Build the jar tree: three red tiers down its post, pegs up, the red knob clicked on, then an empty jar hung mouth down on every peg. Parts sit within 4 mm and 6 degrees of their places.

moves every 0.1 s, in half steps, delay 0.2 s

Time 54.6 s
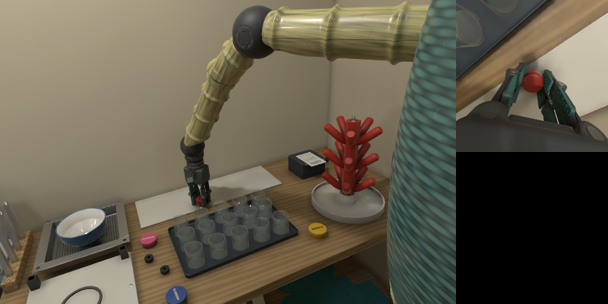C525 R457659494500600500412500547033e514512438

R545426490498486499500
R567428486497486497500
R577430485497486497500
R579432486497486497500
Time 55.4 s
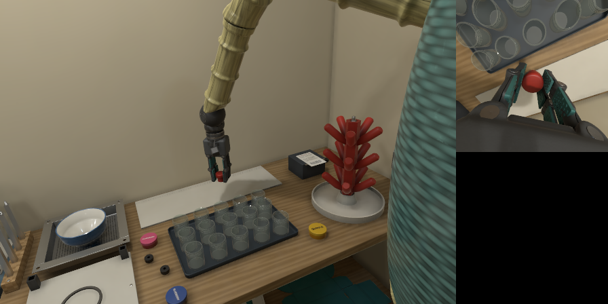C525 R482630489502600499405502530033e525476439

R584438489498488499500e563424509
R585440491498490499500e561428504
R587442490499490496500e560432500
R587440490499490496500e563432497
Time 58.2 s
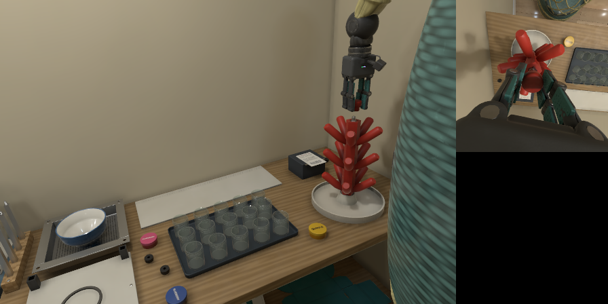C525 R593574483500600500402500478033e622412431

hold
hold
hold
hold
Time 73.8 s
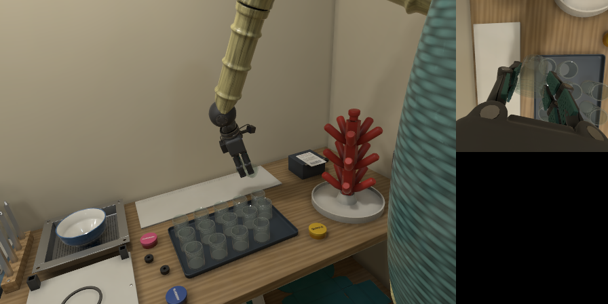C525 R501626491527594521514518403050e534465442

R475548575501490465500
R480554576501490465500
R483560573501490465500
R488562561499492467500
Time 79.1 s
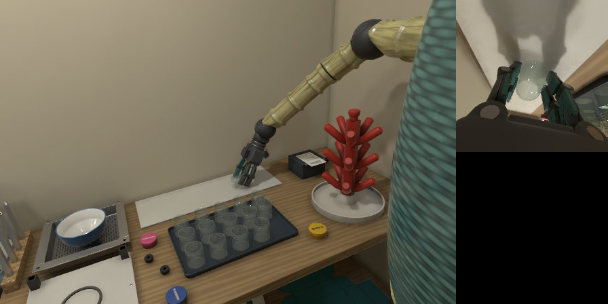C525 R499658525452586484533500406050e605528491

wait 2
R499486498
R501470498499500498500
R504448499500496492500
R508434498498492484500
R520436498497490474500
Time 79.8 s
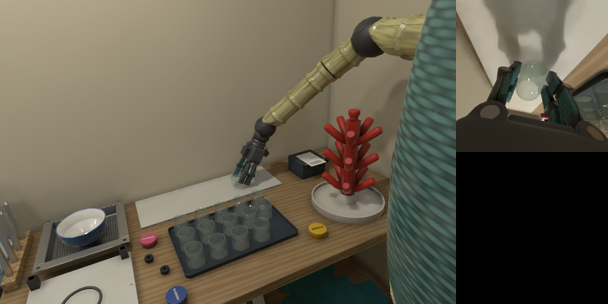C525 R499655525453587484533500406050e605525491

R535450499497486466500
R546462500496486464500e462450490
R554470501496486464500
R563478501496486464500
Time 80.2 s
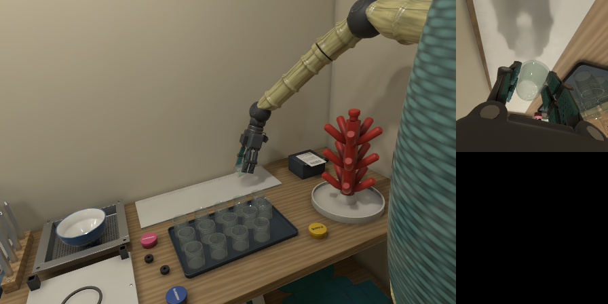C525 R504643525470593479539492408050e599510490

R566480500498486463500
R570484499498488461500
R570484499498488461500
R574486498496488462500
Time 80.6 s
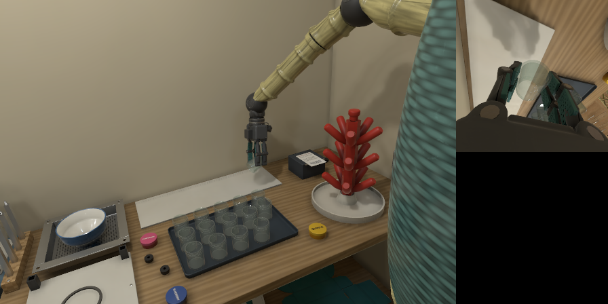C525 R517638525497597475544479413050e593502488

R577486499496488464500
R579486499496488464500
R580486496496488462500
R581486494496488462500
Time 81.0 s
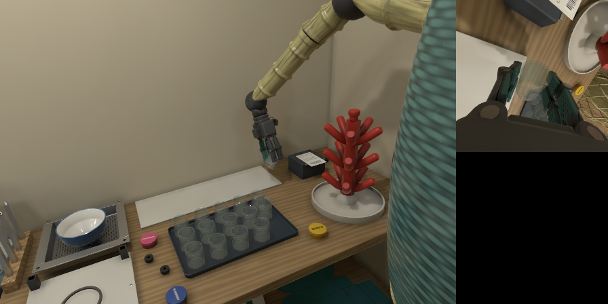C525 R534635525526593474544465417050e587498485

R581486494496488462500e475498492
R581484494496488462500e478502494
R581484494496490462500
R580484490496490462500
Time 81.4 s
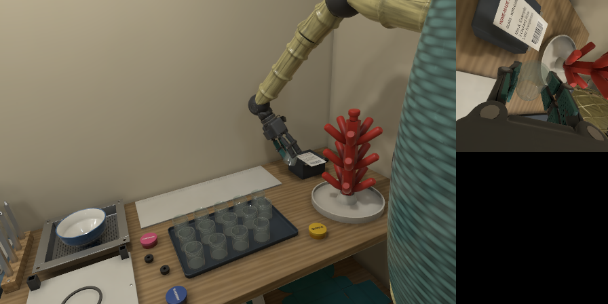C525 R549632524549583474540452422050e582496484

R577484487496490462500
R574484483496490462500
R571484480494490462500
R560488475494492464500
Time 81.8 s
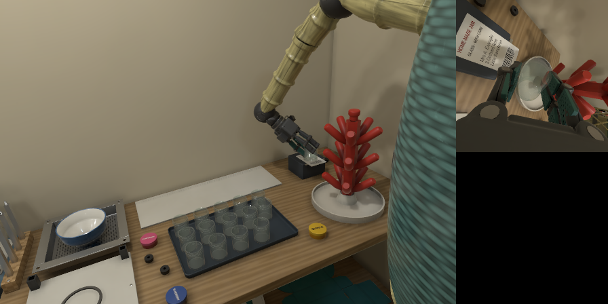C525 R567629523571566476531440426050e576496482

R546494473495492468500e471520492
R528498475495494476500
R514500482498496484500
hold
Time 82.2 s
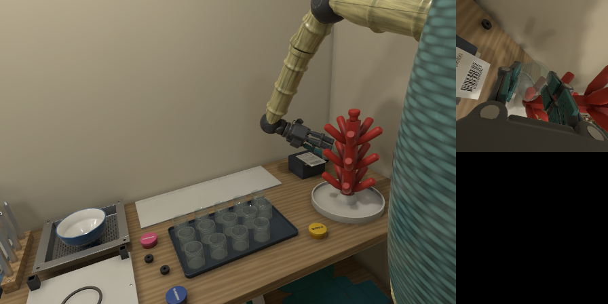C525 R583626517589541480517430431050e570499480

hold
R499498498
hold
hold
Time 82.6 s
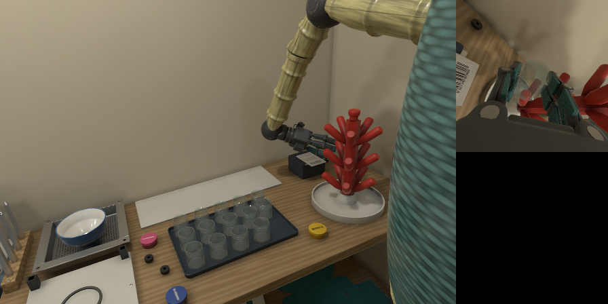C525 R585627515592535481513428432050e567501479

hold
R500504492
R501512483
R506526469
R507536459
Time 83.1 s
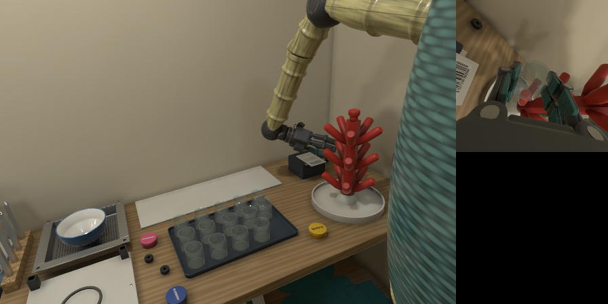C525 R585627515592535481513428431050e567501479

R507540459
R504540463
R503536472
R503528481e501522504
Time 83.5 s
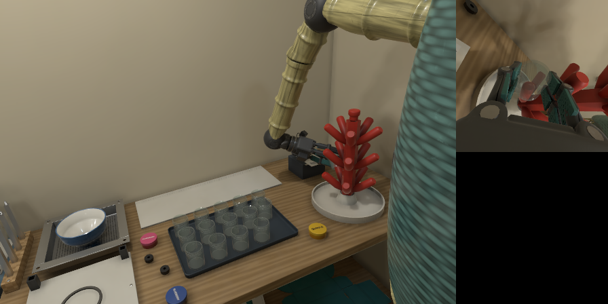C525 R586634507592535481513428432050e565505479

R503520489
R503512495
R499504496
hold
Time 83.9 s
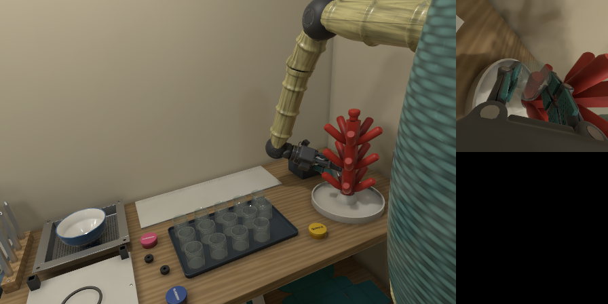C525 R587641502592535481513428432050e565510479

hold
hold
R500500500500500500512
hold
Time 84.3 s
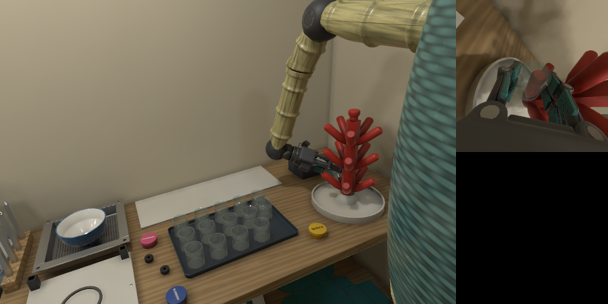C525 R587642502592535481513428432050e564510479

hold
hold
hold
hold
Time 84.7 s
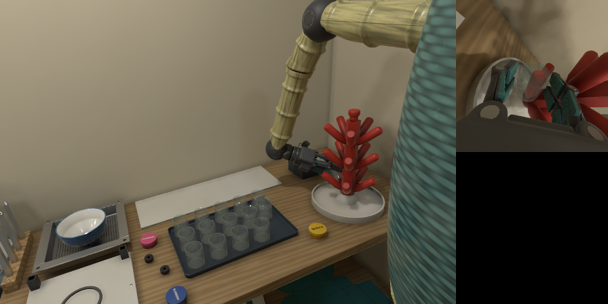C525 R587642502592535481513428432062e564510479

R493492506
R483482513
R466466526
R456456535
R458460528508512500500
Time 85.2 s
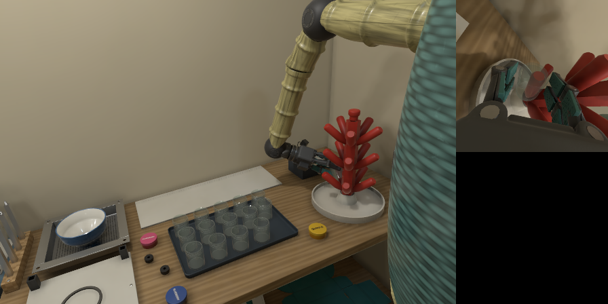C525 R585640504592535481513428432062e564509479

R464470514516524498500
R464474506520528497500
R456474500522530498500e502496501
R448474492522530498500
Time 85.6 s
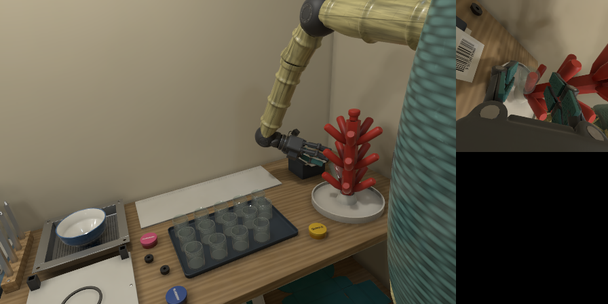C525 R576632509590536475506433426062e562507478

R444474486520530498500
R441474483520530498500
R438476478520530498500
R434480471520530498500
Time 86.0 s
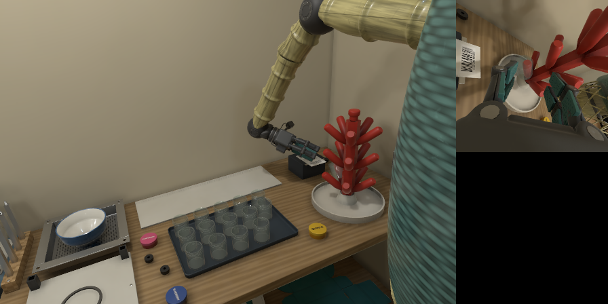C525 R565626508583540461487446417062e562505477

R432480463520530498500
R429482455520530498500
R426484450520532498500
R426488442520532498500e488472487
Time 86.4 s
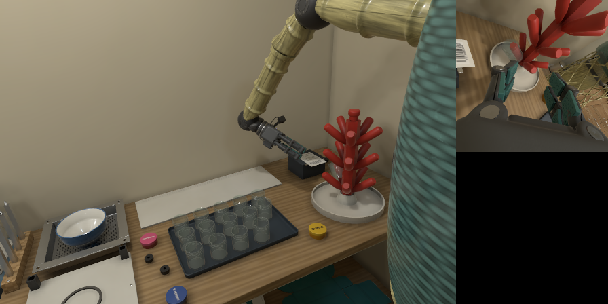C525 R551622502574546450468460414062e558501475

R428490437518530499500
R431494430519530501500
R433498423521532500500
R438500418520532498500
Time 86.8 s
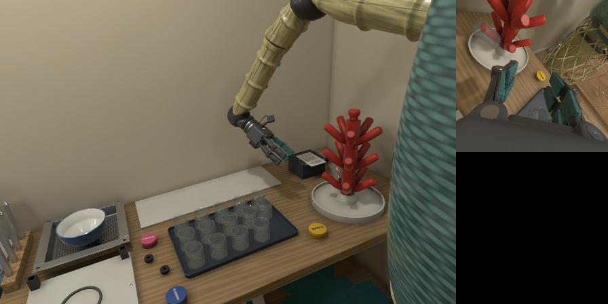C525 R535619490562554442448473419062e554494471

R442506412518530499500
R449512413518530499500
R454520411518530499500
R460528409519530501500
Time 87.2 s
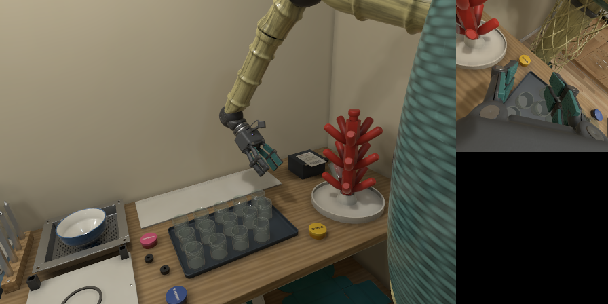C525 R521619472548562439430486430062e549486465

R467538412519530501500
R477550425518530499500
R484556442516526500500
R491548467511518501500
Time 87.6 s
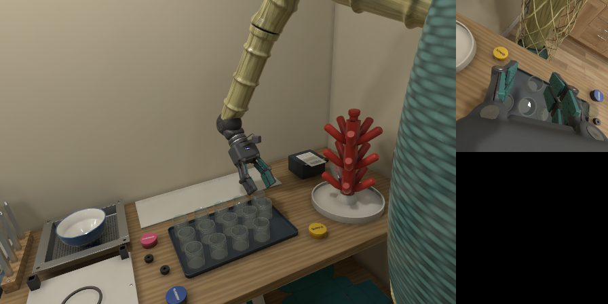C525 R512624455537570439417494444062e543480459

R496534487506510500500
R501518496502506501500
R501506498501502502500
hold
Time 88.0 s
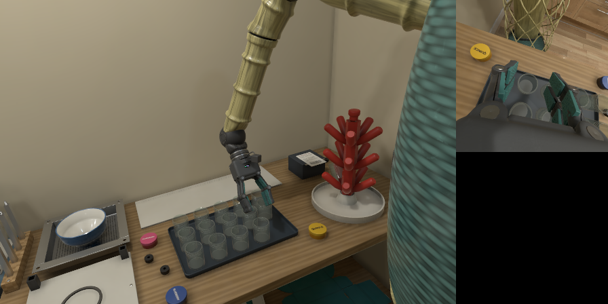C525 R509636444527576441409500459062e540483457

R500498500
R500500500
R499512498
R499528498
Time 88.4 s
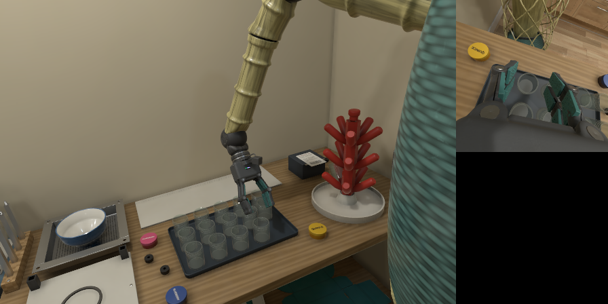C525 R509637444526576441408500460062e540483457

R499550498
R500566500
R500564500
R500554500
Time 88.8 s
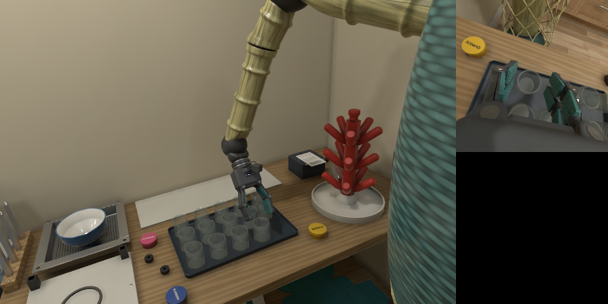C525 R509643444526576441408500460062e539489458

R501538498
R499522498
R500508500
hold
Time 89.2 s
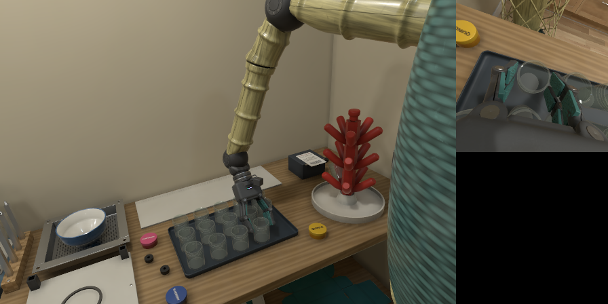C525 R509656444526576441408500460062e536500460

hold
hold
R500500500500500500479
hold
hold
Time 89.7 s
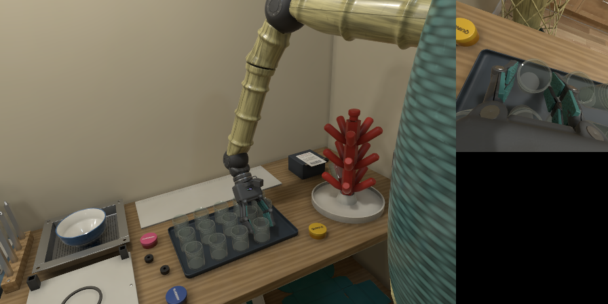C525 R509656444526576441408500460062e536501460

hold
hold
hold
R499486498
R499468498
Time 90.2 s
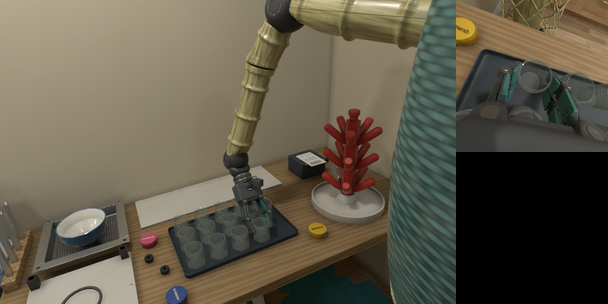C525 R509656444526576441408500460051e536501460

R500438500
R498418501501498502500
R490420509503492512500
R483436519508486521500
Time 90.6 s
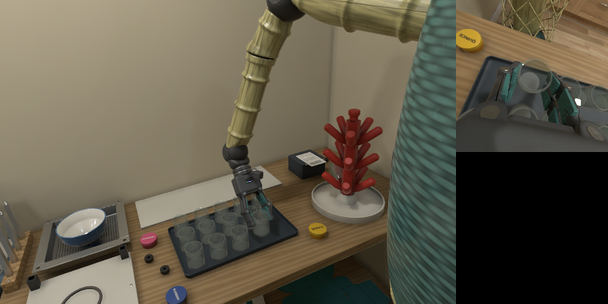C525 R509647444525577441408499460051e537494459

R470450535509482526500
R461458546510480528500
R457466554511480530500
R457474554512482530500
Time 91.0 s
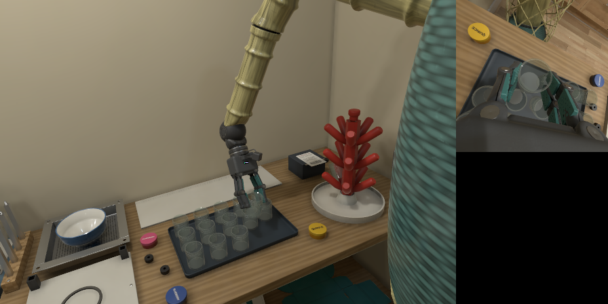C525 R505634448520583447413489451051e543479458

R456480558513482532500
R456484558513482532500
R458488559515484531500
R460492559517484531500
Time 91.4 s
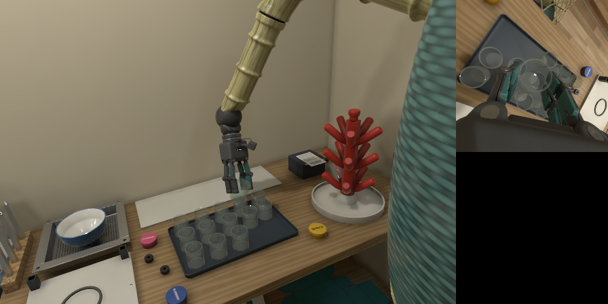C525 R494628462505591458428474436051e550474461

R462496556515482531500
R464500556515482531500
R466504557517484531500
R468508555517484531500
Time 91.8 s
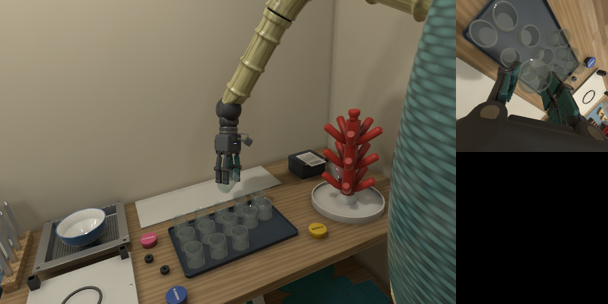C525 R485626475488594468444467424051e558475467

R469510552517482531500
R473512551517482531500
R474516549517484531500
R476518548519484530500
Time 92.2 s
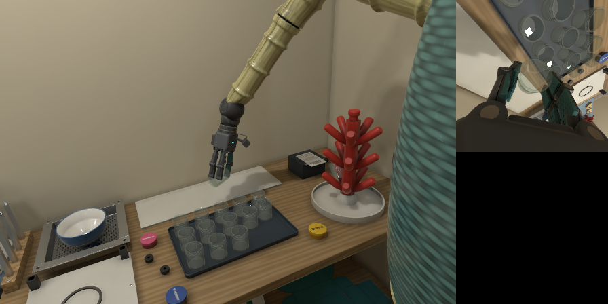C525 R478628487471593477463467413051e567481474

R477522544519482530500
R478524541517482531500
R482528540517484531500
R486532539519484530500
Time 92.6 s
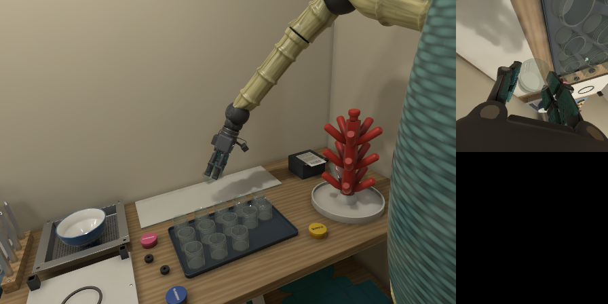C525 R473632497455588483480472406051e578494482

R487536535518482528500
R487540528518482528500
R491542521518482528500
R495544518516484529500
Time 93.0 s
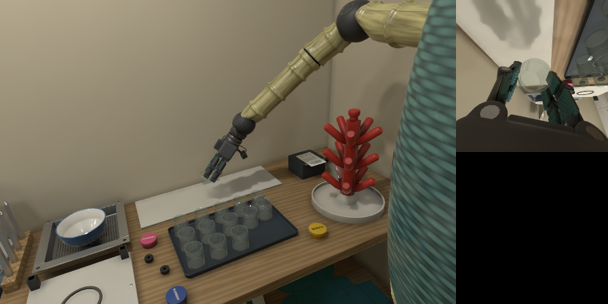C525 R469640507438577488501485401051e592514489

R499546513515488523500
R502546506511492518500
R500546500505494511500
R499542496501498504500
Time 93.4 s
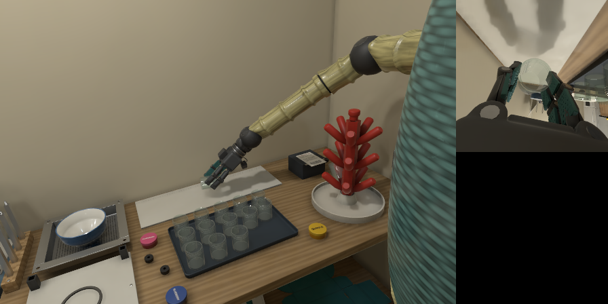C525 R468649511426567488514498401051e604539490

R500530494
R499518496
R499508498
hold
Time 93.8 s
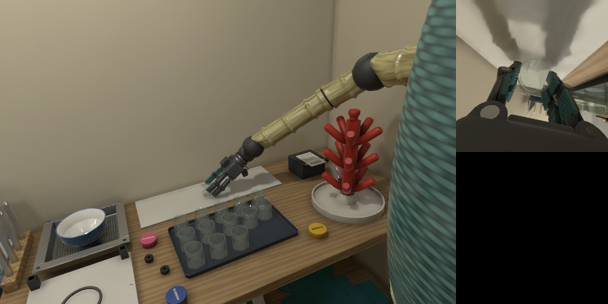C525 R469657511424564488515500401051e607551488

hold
hold
R501502498500500500516
hold
hold
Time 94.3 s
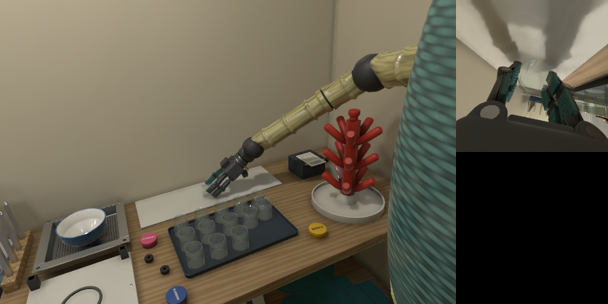C525 R469658511424564488515500401051e606552488

hold
R498498499
R498498499501500496500
R495498497501500489500
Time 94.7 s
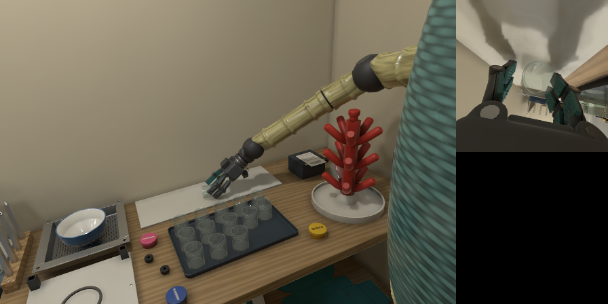C525 R469658510424564488515500401067e607553488

R493498496503500481500
R491500498505500472500
R489500499507500465500
R491500498506500461500
